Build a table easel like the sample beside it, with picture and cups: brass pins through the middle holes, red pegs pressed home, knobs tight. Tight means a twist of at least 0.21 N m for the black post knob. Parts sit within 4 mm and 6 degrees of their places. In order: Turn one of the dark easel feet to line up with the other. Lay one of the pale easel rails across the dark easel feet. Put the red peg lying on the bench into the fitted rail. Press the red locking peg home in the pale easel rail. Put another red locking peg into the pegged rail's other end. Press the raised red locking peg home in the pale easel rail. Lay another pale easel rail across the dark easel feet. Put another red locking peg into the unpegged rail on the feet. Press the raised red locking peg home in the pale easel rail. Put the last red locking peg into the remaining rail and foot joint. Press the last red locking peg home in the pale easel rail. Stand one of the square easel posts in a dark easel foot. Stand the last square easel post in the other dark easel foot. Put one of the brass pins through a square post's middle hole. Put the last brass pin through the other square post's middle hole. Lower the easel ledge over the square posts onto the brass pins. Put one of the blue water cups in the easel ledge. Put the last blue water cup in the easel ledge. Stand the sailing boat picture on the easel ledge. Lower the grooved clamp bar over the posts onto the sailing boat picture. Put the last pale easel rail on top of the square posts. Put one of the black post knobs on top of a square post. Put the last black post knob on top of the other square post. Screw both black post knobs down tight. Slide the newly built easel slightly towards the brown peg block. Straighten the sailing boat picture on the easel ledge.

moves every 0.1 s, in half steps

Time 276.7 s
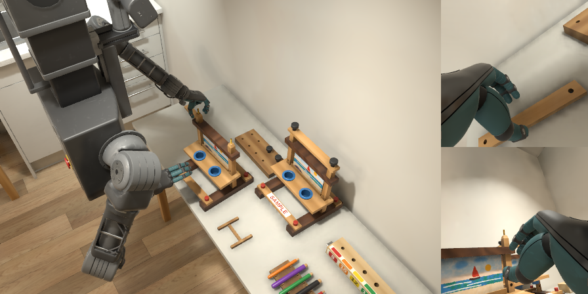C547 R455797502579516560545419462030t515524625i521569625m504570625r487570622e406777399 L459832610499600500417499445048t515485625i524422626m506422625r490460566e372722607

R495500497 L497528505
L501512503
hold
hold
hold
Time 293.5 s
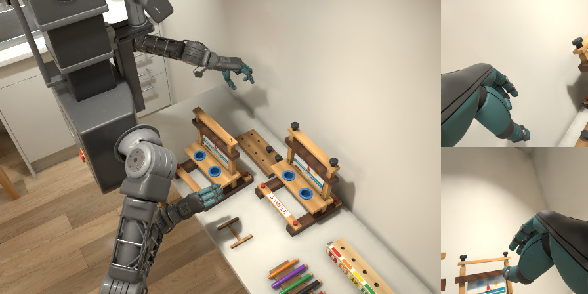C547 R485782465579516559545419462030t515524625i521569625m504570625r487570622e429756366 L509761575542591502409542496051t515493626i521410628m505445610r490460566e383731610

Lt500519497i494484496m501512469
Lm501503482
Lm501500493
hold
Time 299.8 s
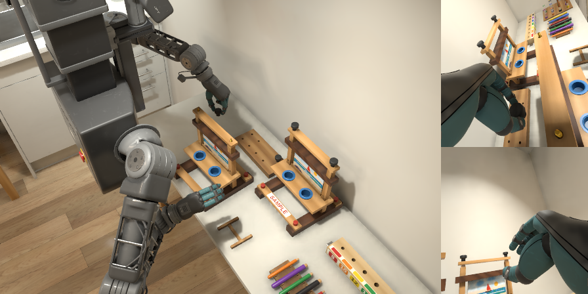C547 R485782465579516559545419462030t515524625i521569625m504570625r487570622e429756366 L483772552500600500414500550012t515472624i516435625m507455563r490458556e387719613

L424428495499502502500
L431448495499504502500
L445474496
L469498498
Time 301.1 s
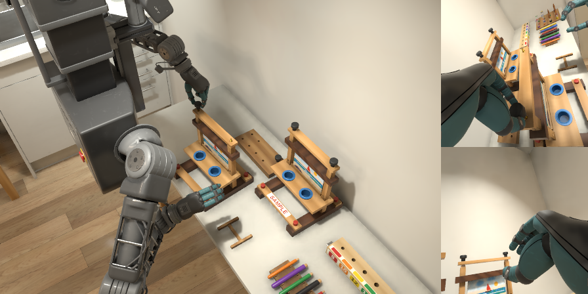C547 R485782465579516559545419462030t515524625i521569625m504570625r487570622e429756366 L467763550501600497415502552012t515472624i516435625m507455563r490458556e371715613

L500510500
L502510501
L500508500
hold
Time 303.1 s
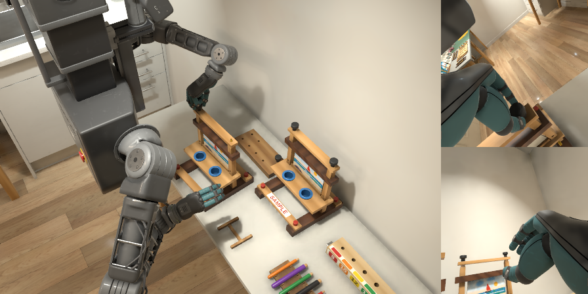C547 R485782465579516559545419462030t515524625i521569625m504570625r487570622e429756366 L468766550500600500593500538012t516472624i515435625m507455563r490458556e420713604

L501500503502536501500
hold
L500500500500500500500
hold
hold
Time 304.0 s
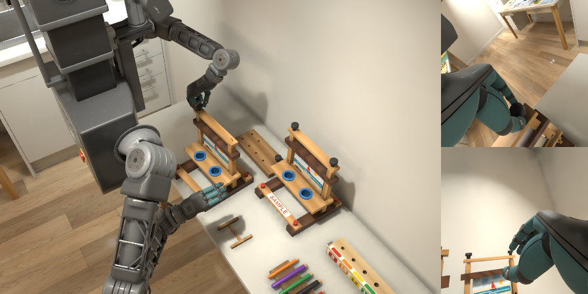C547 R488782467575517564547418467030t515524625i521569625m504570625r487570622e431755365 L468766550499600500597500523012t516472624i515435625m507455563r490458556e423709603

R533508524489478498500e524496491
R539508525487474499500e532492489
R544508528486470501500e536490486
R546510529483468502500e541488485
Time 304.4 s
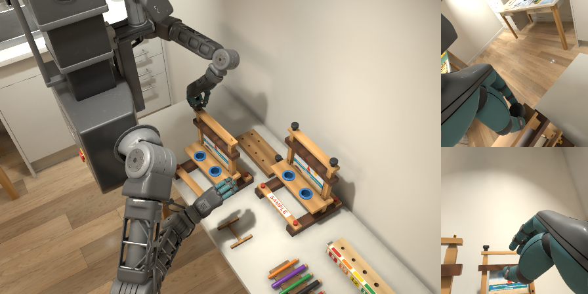C547 R495784474561524576551416485030t515524625i521569625m504570625r487570622e437754363 L468766550500600500597500523012t515472624i515435625m507455563r489457555e423709603

R550510529477466503500e546486485
R553510528473466503500e549482484
R552510526472466504500e553480485
R552508521469466505500e555478486
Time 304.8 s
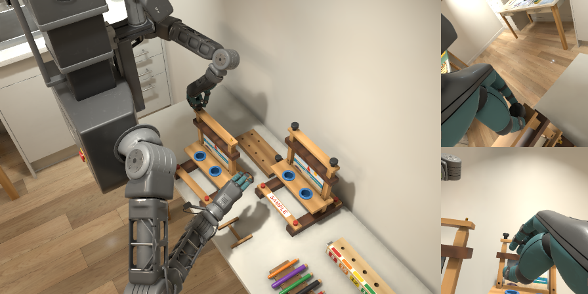C547 R505787480540540582553417515030t515524625i521569625m504570625r487570622e447751360 L468766550500600500597500523012t515472624i515435625m507455563r489457555e423709603

R553506517466468506500e555476486
R553504512464470507500e555474488
R552502507461472507500e554470490
R548498500459476506500e553468492
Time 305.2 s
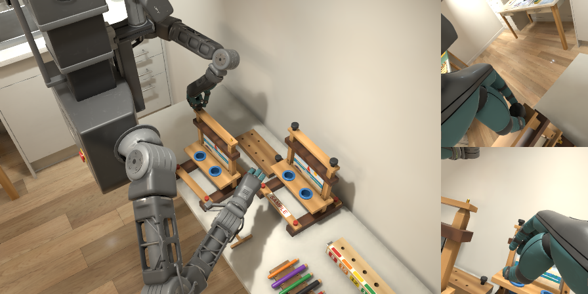C547 R516788482520563575550428547030t515524625i521569625m504570625r487570622e460745357 L468766550500600500597500523012t515472624i515435625m507455563r489457555e423709603

R548492493458480505500e552466493
R545488489458482505500e549468496
R543484486458486505500e545468498
R542482480459492504500e542468499
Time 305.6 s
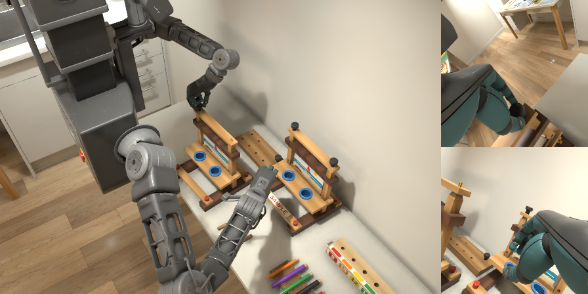C547 R525786479510584554545448573030t515524625i521569625m504570625r487570622e471738356 L468766550500600500597500523012t515472624i515435625m507455563r489457555e423709603

R539476477461494503500e539468500
R533474475464496502500e534470501
R528472475467498501500e530472504
R525474477471500502500
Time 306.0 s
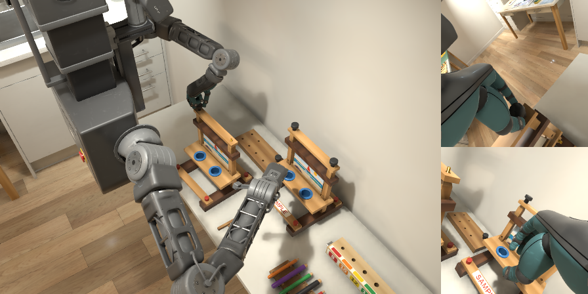C547 R531781473507595531544469584030t515524625i521569625m504570625r487570622e478731356 L468766550500600500597500523012t515471624i515435625m507455563r489457555e423709603

R521474480475502499500
R517476482479502500500
R514482485484502500500
R511486490489502498500
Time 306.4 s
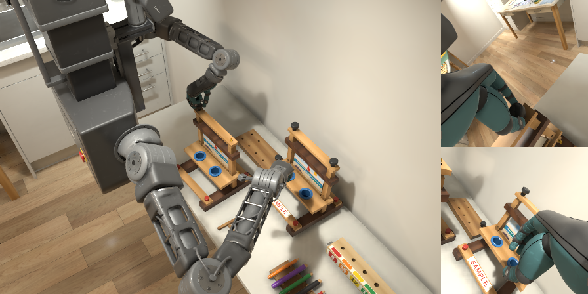C547 R535777468508598517545481587030t515524625i521569625m504570625r487570622e483727357 L468766550500600500597500523012t515471624i515435625m507455563r489457555e423709603

R505492496494502499500
R501496498
hold
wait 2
Rt500497500i500505501m500497499r500499500
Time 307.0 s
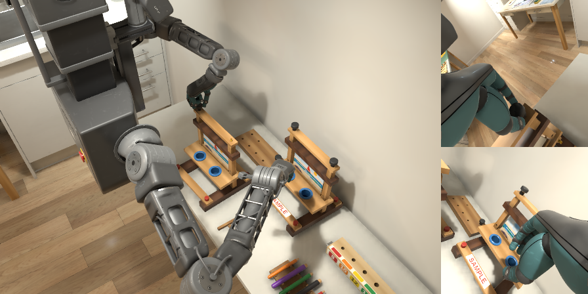C547 R535776468508598516546482587030t515524625i521569625m504570625r487570622e483726357 L468766550500600500597500523012t515471624i515435625m507455563r489457555e423709603

Rt499487502i498516503m500484488r501490495
Rt500478501i496524501m501477472r501477479
Rt500470499i495529497m502479457r502472459
Rt501477497i496520496r502484455
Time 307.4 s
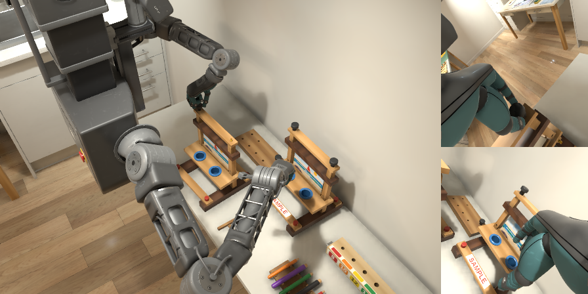C547 R535776468508598516546482587053t515502626i517595627m505545594r489545598e483726357 L468766550500600500597500523012t515471624i515435625m507455563r489457555e423709603

Rt500486497m501497483r501495472
Ri499503499m500499494r500500487
Rm500501496r500500495 Lt501487496
hold
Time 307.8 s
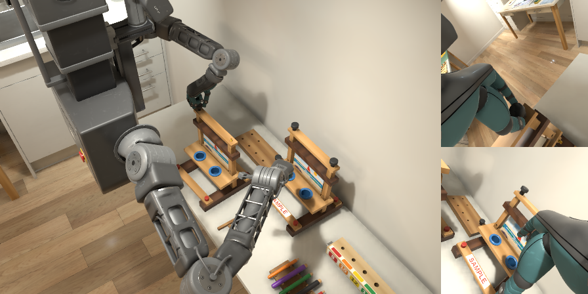C547 R535776468508598516546482587071t515488623i515606624m506542576r490540568e483726357 L468766550500600500597500523012t515471624i515435625m507455563r489457555e423709603

Re497508501
Re492520502
R500500500e488532505
R500500500t500510502i500495502e489534507
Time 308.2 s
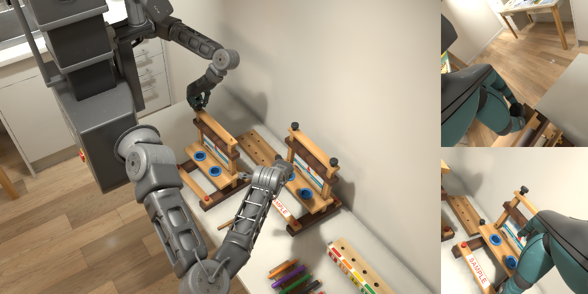C547 R535776468508598516546482587071t515488623i515605624m506543575r490540566e482730358 L468766550499600500597500523012t515471624i515434625m507455563r489457555e423709603

R496500507498504503500t500517502i500489502e499526509
R493496517494510506500t500515501i500489501e516514512
R489492531493516508500t500510500i500488500
R486490536492520509500t500509499i500490499e549494526
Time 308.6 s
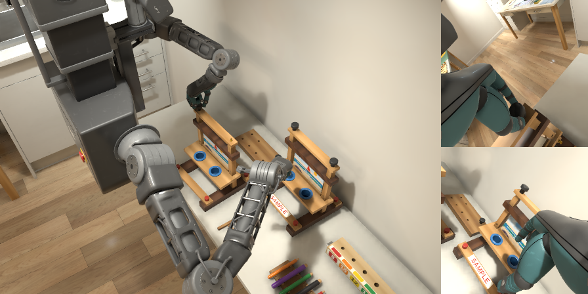C547 R534776471505599512552487584047t515505625i515592626m506543575r490540566e485733360 L468766550499600500597501523012t515471624i515434625m507455563r489457555e423709603

R486486540492522509500t500511500i500489500e544526540
R485480549495522509500t500505500i500489500e534572561
R486474559495520509500t500504500i500496500m500500499r500500499e535590578
R485468565496518507500i500496500e542578591
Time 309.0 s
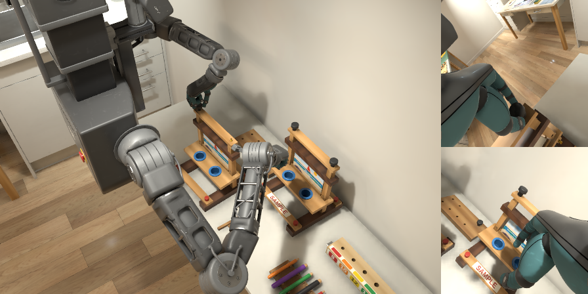C547 R530772481500600507565495576032t515514625i515579625m506543575r490540566e493744372 L468766550499600500597501523012t515471624i515434625m507455563r489457555e423709603

R486458575497516505500t500502500e551566611
R486448587495514504500e557554628
R487442594496512502500t501508499i501491499m500500499r500500499e559536641
R487440594499512502500t500501500i500499500m500500501r500500501
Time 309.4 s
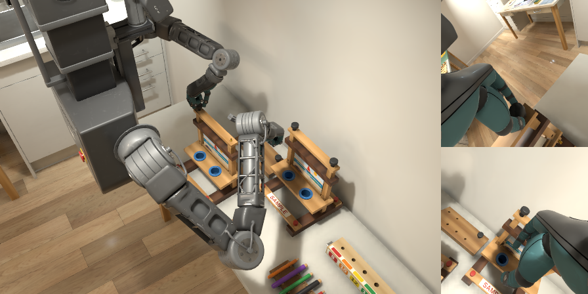C547 R527762498497600504573499569027t515517624i515575625m506543574r490540565e505756398 L468766550499600500597501523012t515471624i515434625m507455563r489457555e423709603

R486444591499512502500m500500501r500500501
R488444592499512502500t499498500
R488444592499512502500
R490452593497510501500
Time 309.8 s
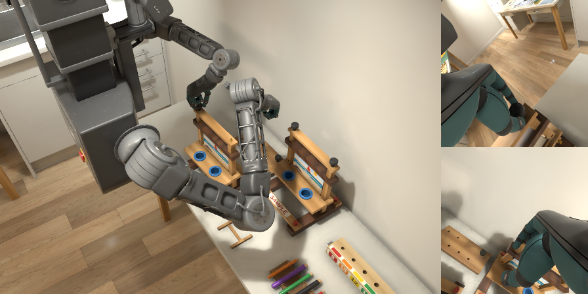C547 R524750518496600503579501562027t515518624i515576625m506543574r490540566e513755426 L468766550499600500597501523012t515471624i515434625m507455563r489457555e423709603

R497478596497510501500
R506512589497508501500
R517556563500506500500
R527588534501502498500
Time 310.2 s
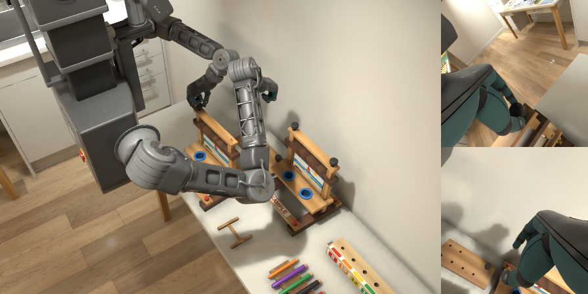C547 R525751536496600501582503557027t515518624i515576625m506543574r490540566e513752444 L468766550499600500597501523012t515471624i515434625m507455563r489457555e423709603

R530606515501498498500
R532606509
R532606509500498496500
R532606509
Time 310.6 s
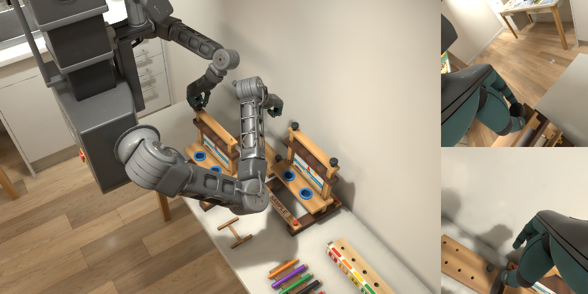C547 R532773539497600501582502558027t515518624i515576625m506543574r490540566e509758438 L468766550499600500597501523012t515471624i515434625m507455563r489457555e423709603

R529604510499498497500
R529604510501498498500
R529604510501498498500
R529604510501498498500
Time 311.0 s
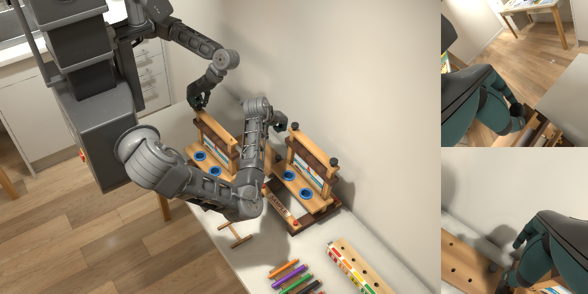C547 R538795541498600501581501559027t515518624i515576625m506543574r490540566e505763437 L468766550499600500597501523012t515471624i515434625m507455563r489457555e423709603

R529604510500498496500
R529600510
R523590509501498498500
R515574506
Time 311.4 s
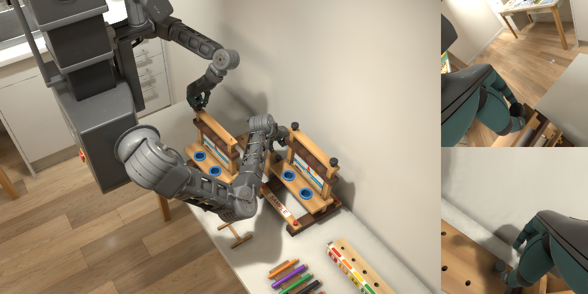C547 R544816543500600501580500560027t515518624i515576625m506543574r490540566e501766439 L468766550499600500597501523012t515471624i515434625m507455563r489457555e423709603

R507550504
R502528501
R500510500
hold
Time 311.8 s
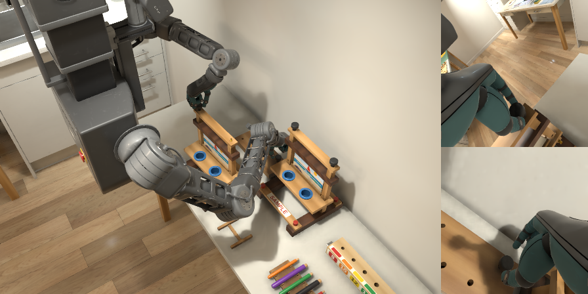C547 R545824544500600501580499560027t515518624i515576625m506543574r490540566e499768440 L468766550499600500597501523012t515471624i515434625m507455563r489457555e423709603

hold
R500504500
R500512500
R500522500
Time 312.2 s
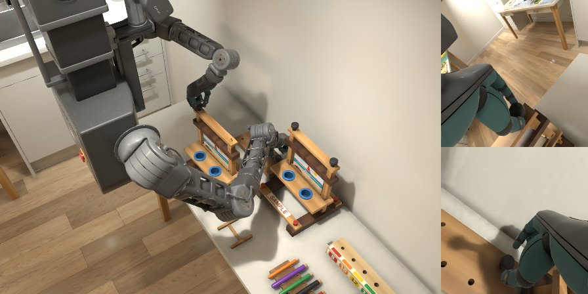C547 R545825544500600501580499560027t515518624i515576625m506543574r490540566e499768441 L468766550499600500597501523012t515471624i515434625m507455563r489457555e423709603

R501528498498500499500
R501524498
R500516500
hold
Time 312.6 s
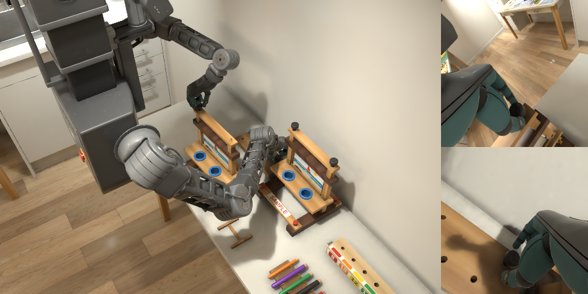C547 R545830543501600500580499560027t515518624i515576625m506543574r490540566e498768442 L468766550499600500597501523012t515471624i515434625m507455563r489457555e423709603

R500502500
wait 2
Rt500505500i500495500 Lt501493499i501506499
Lt500499500i500501500
Rt500505500i499495500 Lt500502500i500498500
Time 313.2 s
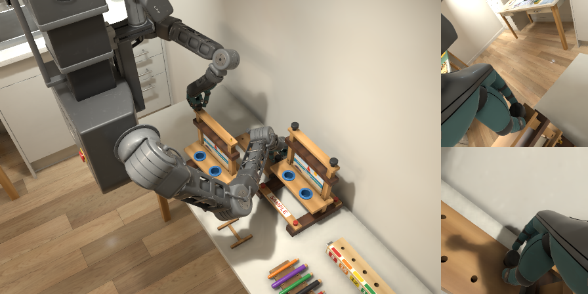C547 R545830543501600500580499560021t515522624i515572625m506543574r490540566e498768442 L468765550499600500597501523013t515472625i515433625m507455563r489457555e423709603

Rt500504500i499495500 Lt500504500i500496500
Rt500504500i500495500 Lt500504500i500496500
Ri500494500
Rt500504500i500494500 Lt500503500m500501504r500501503
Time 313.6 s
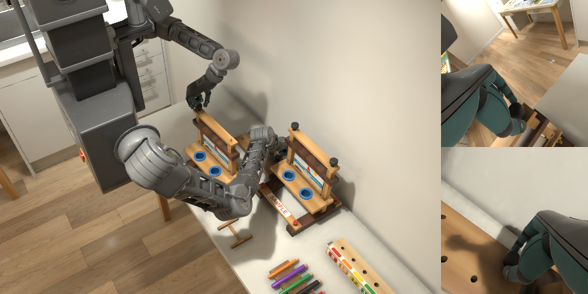C547 R545830543501600500580499560014t515526624i515566626m506543574r490540566e498768442 L468766550499600500597500523019t515476624i515429625m507455563r489457555e423709603

Rt500504500i500494500 Lm500500506r500501505
Rt500501500i500497499 Lm500500506r501501505
Rt500506498i501493497m500500498r500500498 Lm500500506r501501505
Rt501512497i502488496m500500497r500500497 Lm500501505r500501505
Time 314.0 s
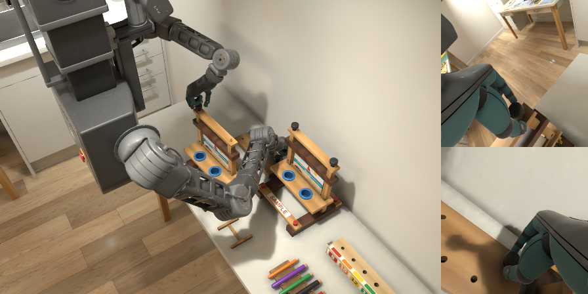C547 R545830543501600500580499560013t515526624i515564625m506543573r490540565e498768442 L468766550499600500597501523021t515478624i515429626m507456572r490459562e423709603

Rt501514497m500500497 Lr500501504
R500492500t501513497i502489497m500500497r500500497 Lr500501503e500494500
R500476500i502488497m500500497r500500497 L500500500500498500500e499484502
R496452500501492498500m500500497e517492482 L500500500500496500500e499482502
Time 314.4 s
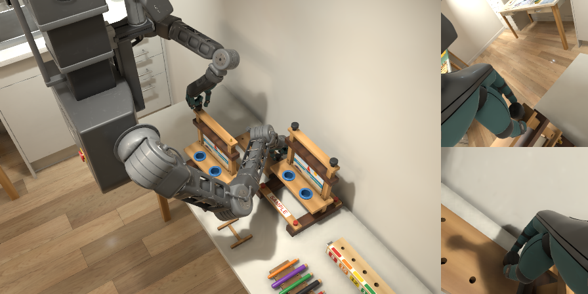C547 R545827544501600500580499561012t515527624i516564625m506544569r490540561e498768441 L468766550499600500597500524020t515478624i515429626m507456574r490460566e423707603

R486430496499480497500m500500497r500501497e527486469 L500500500500494500500e497486501
R479420492498470496500e518488481 L500498500500480500500e490488506
R475428492497464498500m500500497r500501497e528480463 L500502500500454500500m500500501
R470434492498460499500 L499502502500436500500
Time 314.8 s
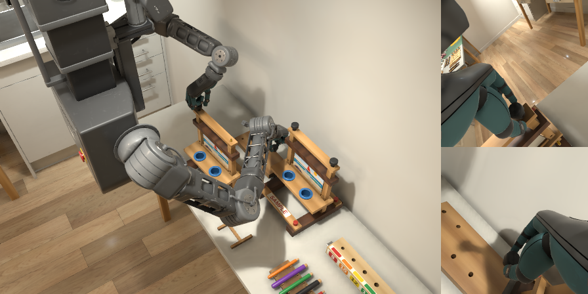C547 R540811542503600499564498577012t515527624i516564625m506544566r490541558e503765435 L468766550499600500589500545020t515478624i515429626m507457574r490460566e420706604

R475432488499460497500m500500497r500501498 L500500500498430499500
R473432491499460497500 L500498500500430500500
R472434493499462497500 L499500502500430500500
R473436491498462499500m500501499r500501499 L500500500500430500500
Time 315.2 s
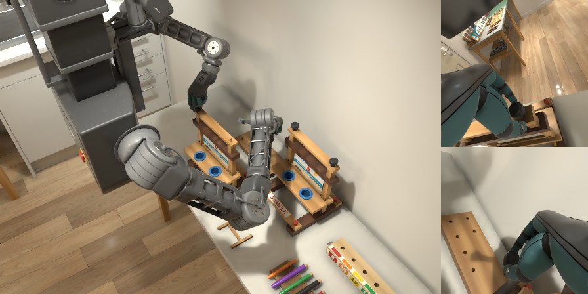C547 R535797540506600500540497592012t515527624i516564625m506544564r490542556e509759428 L468766550500600500555500583020t515478624i515429626m507457574r490460566e410708609

R474434489498460499500 L500500500498428499500
R473434491498460499500 L500500500498428499500e437494517
R473434491499462497500 L500500500500430500500
R473436491499462497500 L500500500500430500500
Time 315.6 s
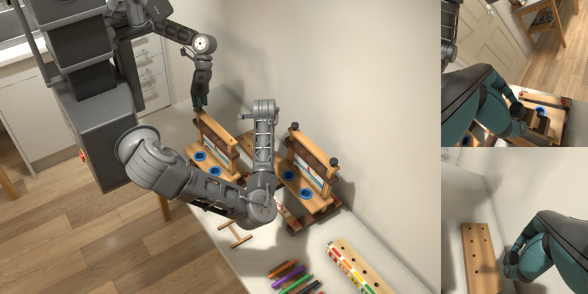C547 R529783538508600501512498599012t515527624i516564625m506545563r490543556e514754425 L468766550500600500506500600020t515478624i515429626m507457574r490460566e396707613

R474436489498460496500 L500500500500430500500
R471438490497460498500 L500500500500430500500
R472444488498462499500 L500498500498430499500e442490503
R473450487498462499500 L498500499498430499500
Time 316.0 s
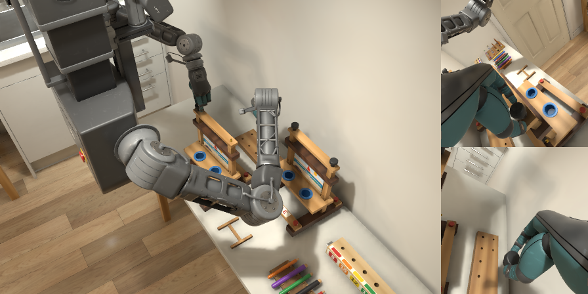C547 R523771535510599503483499599012t515527624i516564625m506545563r490543556e517748424 L468766550500600500456500590020t515478624i515429626m507457574r490460566e383706614

R473456487497460501500 L498500499500430500500
R471462486497460501500 L500500500500428500500
R471468483499462502500 L500500500500428500500
R472474481499462502500 L500500500498444499500
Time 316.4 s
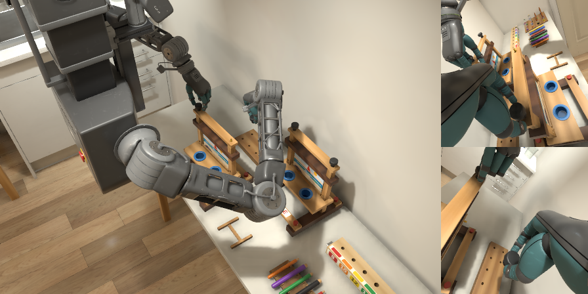C547 R517763532509599504456500590012t515527624i516564625m506545563r490543556e519744425 L468766550500600500418500558020t515478624i515429626m507457574r490460566e375705614

R472476481496460502500 L500498500498472499500
R471478483496460502500
R471482483496462502500
R477488484499470502500
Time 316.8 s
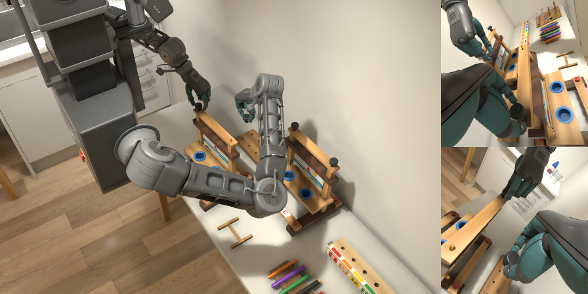C547 R510759528507600504432502574012t515527624i516564625m506545563r490543556e520742427 L468765550500600499414501552020t515478624i515429626m507457574r490460566e374705614

hold
hold
hold
Rt502513497
R498500499497496501500
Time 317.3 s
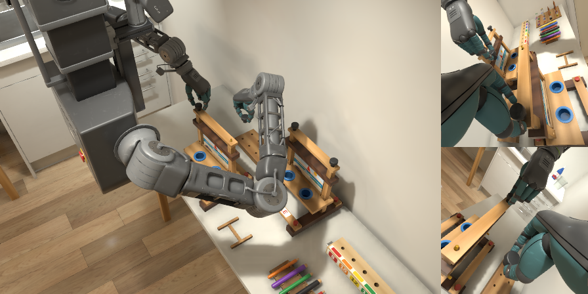C547 R510758527507600505430501571012t515527624i516564625m506545563r490543556e521742427 L468765550500600499414501552020t515478624i515429626m507457574r490460566e374705614

R487496490497484501500
R477492484499470502500
R473492479499462502500
R473492479498460503500
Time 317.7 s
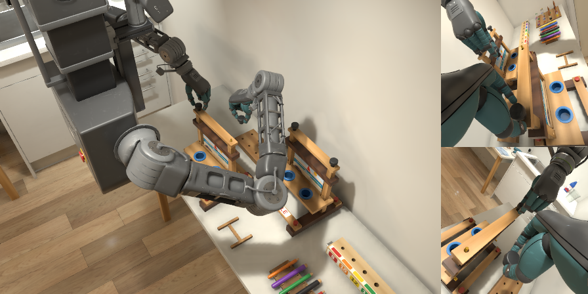C547 R506757524505600505418502557012t516527624i516564625m506545563r490543556e521742429 L468765550500600499414501552020t515478624i515429626m507457574r490460566e374705614

R473492479496460502500
R474494480497462501500
R476494481497462501500
R478494482496460502500
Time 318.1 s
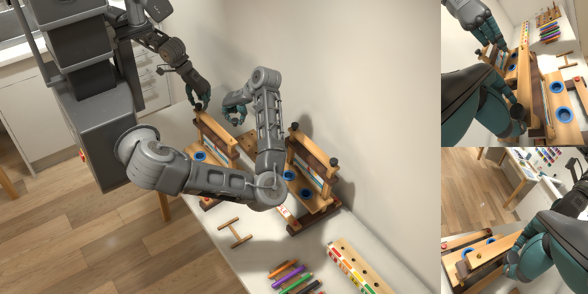C547 R500756520503600504405502532012t516527624i516564625m506545563r490543556e521741432 L468765550500600499414501552020t515478624i515429626m507457574r490460566e374705614

R481496482496460502500e503490518
R484498484497460501500e509478512
R486496485497462501500e516462509
R487496486499462502500e518454508
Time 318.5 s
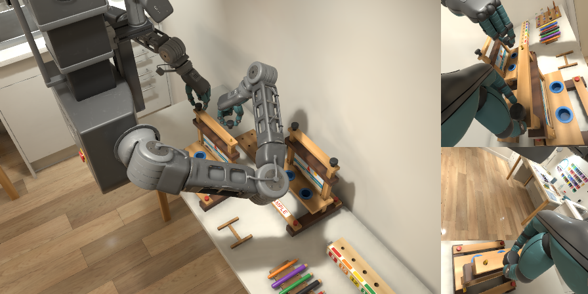C547 R496755517501600502400501503012t516527624i516564625m506545563r490543556e523737435 L468765550500600499414501552020t515478624i515429626m507457574r490460566e374705614

R492496486499462502500e517450510 Le503492499
R494498487497460501500e515448514
R497498489497460501500e514446513
R501500491497462501500e511448518
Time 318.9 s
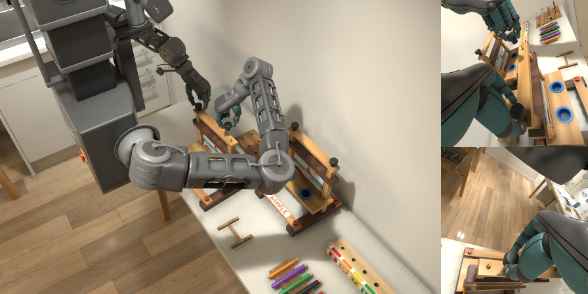C547 R495755514500600501403501474012t516527624i516564625m506545563r490543556e526726438 L468765550500600499414501552020t515478624i515429626m507457574r490460566e374704614

R505500491498462499500e508450518
R506500494500460500500e506450517
R506500494500460500500e504446521
R508502493498462499500e502446520
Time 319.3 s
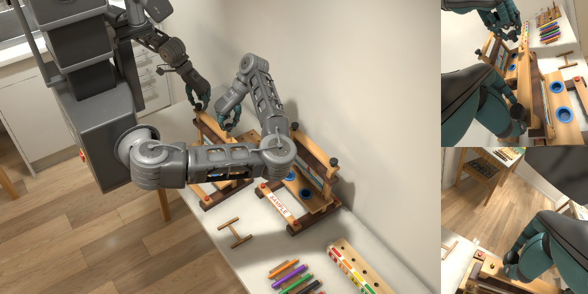C547 R496755512500600501415500448012t516527624i516564625m506545563r490543556e527715441 L468765550500600499414501552020t515478624i515429626m507457574r490460566e374704614

R510502494498462499500e500448521
R508506493498462499500e500450521
R508518493500464500500e496458519
R507528495500468500500e496474514
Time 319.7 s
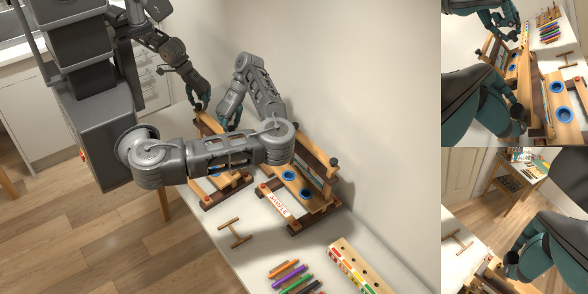C547 R498757511501600500432500426012t516527624i516564625m506545563r490543556e527705446 L468766550500600499414501552020t515478624i515429626m507457574r490460566e374704614

R504526498500480500500e496486514
R503522499e498488508
R500514500
R500504500
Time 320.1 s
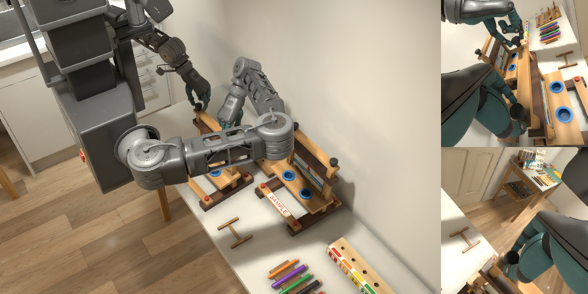C547 R499762510501600500439500421012t516527624i516564625m506545563r490543556e527702447 L468765550500600499414501552020t515478624i515429626m507457574r490460566e374704614

hold
hold
hold
R496502495504500500500
